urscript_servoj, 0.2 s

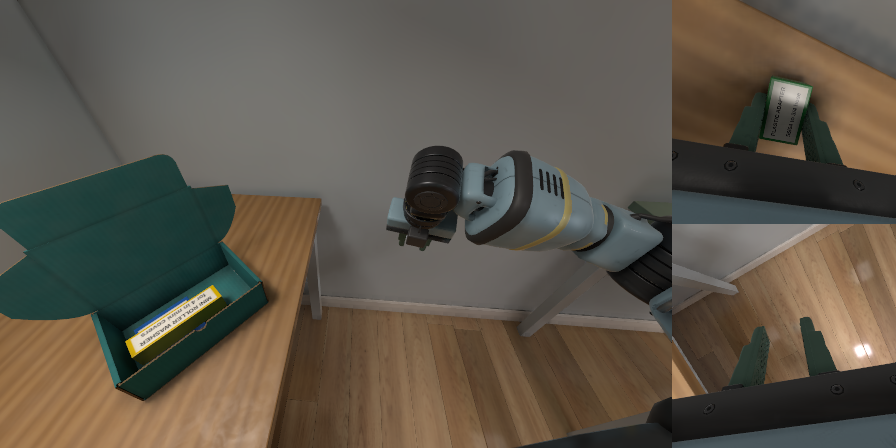R joints 102 42 -72 112 62 -103 91, 526 -223 952, 31 -18 -93, -46 -89 2, 32. L joints 40 107 -60 88 -87 44 -100, 265 752 821, 0 27 -96, 100 -3 -1, 35. Torso joints 414. Base. Head -8 42. Camera 193 -12 1327, 74 -10 -67, -14 -99 0
servoj([1.7719, 0.7376, -1.2599, 1.9634, 1.0812, -1.8060, 1.5835]) # right
rq_move(180) # right
servoj([0.6906, 1.8641, -1.0441, 1.5289, -1.5130, 0.7610, -1.7435]) # left
rq_move(173) # left
set_torso([0.414])
set_base([0.000, 0.000, 0.0000])
set_head([-0.1385, 0.7328])

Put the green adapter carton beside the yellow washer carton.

rq_move(179) # left
set_head([-0.1404, 0.7327])
